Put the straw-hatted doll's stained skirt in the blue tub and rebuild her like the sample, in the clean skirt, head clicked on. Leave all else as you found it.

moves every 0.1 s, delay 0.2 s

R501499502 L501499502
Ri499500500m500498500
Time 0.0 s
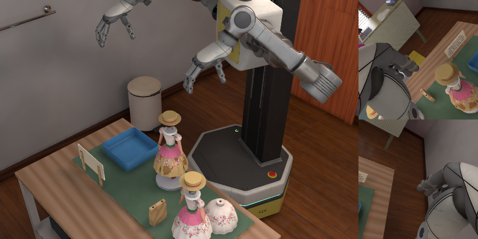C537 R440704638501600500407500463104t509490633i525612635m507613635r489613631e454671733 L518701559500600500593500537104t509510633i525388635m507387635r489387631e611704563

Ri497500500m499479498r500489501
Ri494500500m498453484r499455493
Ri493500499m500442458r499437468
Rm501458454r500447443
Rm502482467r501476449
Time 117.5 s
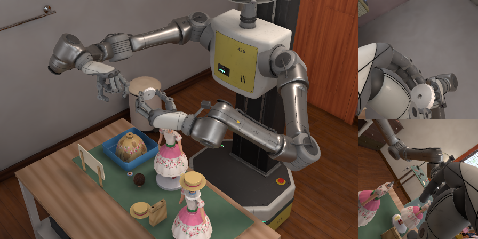C537 R443728571524591465591467476033t514517624i516584625m507547580r489543571e438724660 L475706549455487588589499546038t514476634i526423635m507421636r489454560e598752536

R507540498502488511500 L508500504483500491500t498489498e509471495
R509540498502489510500 L508501505484499491500t498489498
R511540497502489510500 L508501505484499491500t498489498
R510541496502490510500 L507502505484500491500t498489498
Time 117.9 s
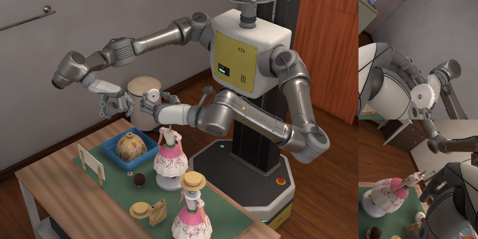C537 R445747569515595472598482493033t514517624i516584625m507547580r489543571e441728656 L478708550454515588588499547038t514476634i526423635m507421636r489454560e603740534

R510539496502491508500 L506502505484500491500t498489498
R508537498501492507500 L506502505484500491500t498489498
R507536499501493506500 L506503506483500491500t498489498
R505534500501495504500 L505504507483500491500t498489498
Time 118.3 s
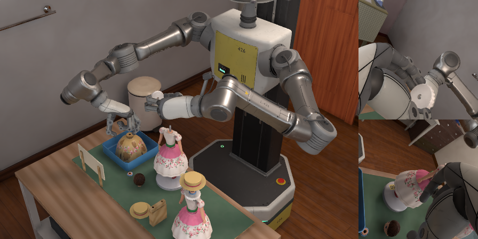C537 R449765567506597476600495507033t514517624i516584625m507547580r489543571e444733653 L481710551458541581588498547038t514476634i526423635m507422636r489454560e605730533

R503532500500497503500 L505504507484499491500t498489498
R502530500 L505504508484499491500t497489498
R501530502 L505505508484500491500t497489498
R500529502 L505506508484500491500t497489498
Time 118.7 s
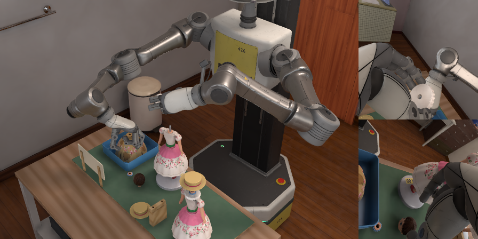C537 R450780567503597477599500512033t514517624i516584625m507547580r489543571e446739651 L484714552464565567587498549038t514476634i526423635m507422636r489454560e605721533

R500529502 L504507508484500491500t497489498
R501527501 L504509509484500492500t497489498
R501521502 L503510510484500492500t497489498
R501513502 L503510509484500491500t497489498
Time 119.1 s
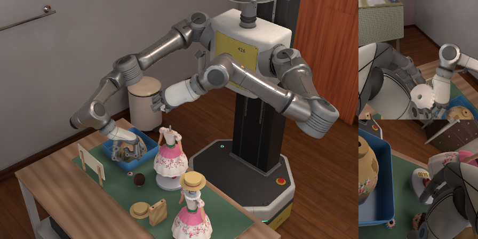C537 R450794567503597477599500512033t514517624i516584625m507547580r489543571e447746652 L487719555475585547587499549038t514477634i526423635m507422636r489454560e603715534

R500505502 L502511510484500491500t497489498
R500501502 L502512510484500491500t497489498m501506499
L502512510484499491500t497489498e485487503
L502513510484499491500t497489498e484489503
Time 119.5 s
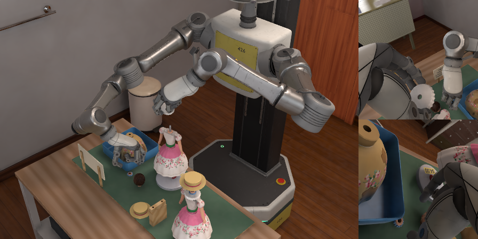C537 R450797567503597477599500512033t514517624i516584625m507547580r489543571e447748652 L488725557487596525587499550038t514477634i526423635m507422636r489454560e598710534

L503515510485500492500t497489497
L503517509487500493500t497489497
L502520506491500495500t497489497
L501520504494500497500t497489498
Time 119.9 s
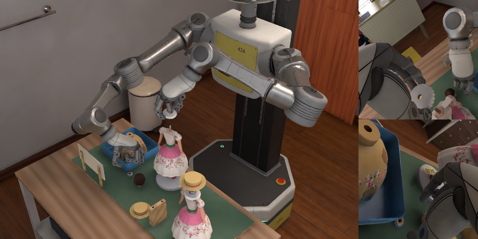C537 R450797567503597477599500512033t514517624i516584625m507547580r489543571e447748652 L489733560497600504586500551038t514476634i526423635m508422636r489454560e592706535

L500516503497500498500t497489498
L500512502t497489498
L500506502t497489498
L501501501t497489498
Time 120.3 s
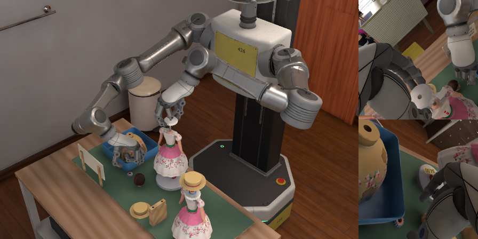C537 R450797567503597477599500512033t514517624i516584625m507547580r489543571e447748652 L490739560500600500586500551038t514477634i526423635m508422636r489454560e590709535

Lt497489498
Lt497489498
Rt500501498i500498498 Lt497489498
R501500501t501505498i500495498 L499500502t497489498m499506498
Rt501508499 L498501502t497489498
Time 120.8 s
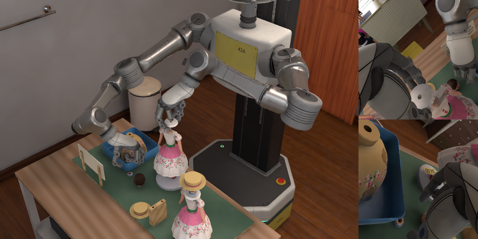C537 R450797567503597477599500512031t514517623i516583624m507547580r489543571e447748652 L490740560500600500586500551038t514477634i526423635m508422636r489454560e591710535

R500501501t501504500i501495500 L498501501t497489498
R500501502i500495500 L499501501t497489498
R501502502500499500500i501496500 L500503501t497489498
R500503501500499499500 L501505502t497489498
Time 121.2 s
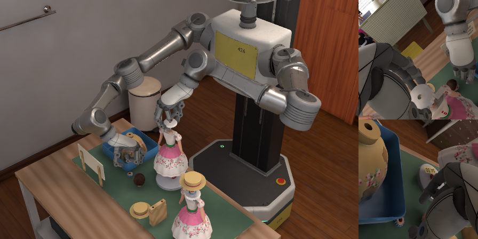C537 R450797567503597477599500512023t515523623i517577623m507547580r489543571e447748652 L489740560500600500586500551038t514477634i526423635m507422636r489454560e590710535

R500505500500500498500t500503499i500499500 L501507501t497489498
R500507500500500498500t500501499 L501507501t497489498
R500509501t500504499i500496499m500500499r500500499 L500507501t497489498
R500509502500500499500t500502500i500499500m500500501r500500501 L500507501t497489498
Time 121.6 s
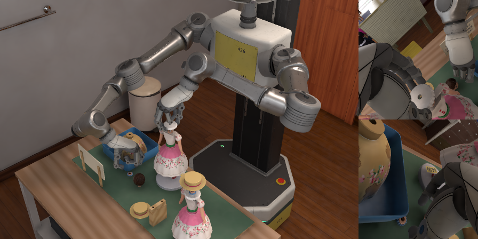C537 R450801566506597477599497513021t515524622i517575623m507547580r489543571e449749650 L489744560500600500586500551038t514477634i526423635m507422636r489454560e590712535

R501510502t500502500i500498500m499500500r500501500 L500508501t497489498
R501510501i500502501m500500501r500500501 L501508501t497489498
R501508501t500501500 L501506501t497489498
R501506502 L500504501t496489498
